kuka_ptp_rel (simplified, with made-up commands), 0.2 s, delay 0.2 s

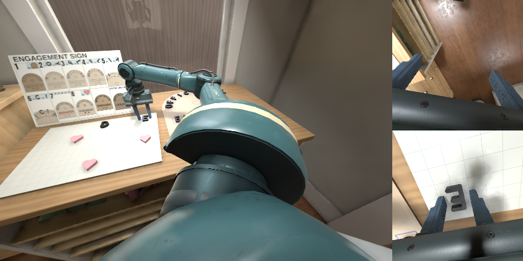R joints 77 73 -70 82 85 -98 63, 453 -499 843, -1 -1 -100, 82 57 -1, 38. L joints 154 33 -120 91 -40 101 -131, 378 175 1136, 0 0 -100, 0 100 0, 110. Torso joints 257. Base. Head -72 40. Camera 56 -81 1195, 24 -73 -64, -95 -31 0

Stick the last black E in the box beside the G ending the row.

R: GRIP(0.4)
